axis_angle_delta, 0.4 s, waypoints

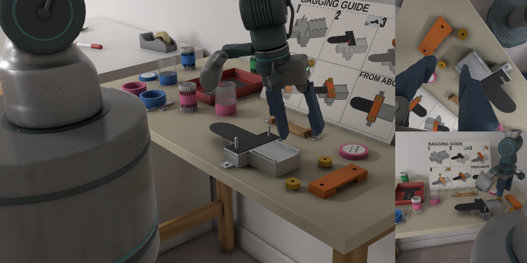R 421 -176 87, 13 -12 -98, -36 92 -16, 52. Camera -360 -749 514, 63 67 -40, 71 -70 -6

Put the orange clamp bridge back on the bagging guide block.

position: 0.9 -8.0 -1.6; rotation: 0.28 -0.39 -0.88 24.6
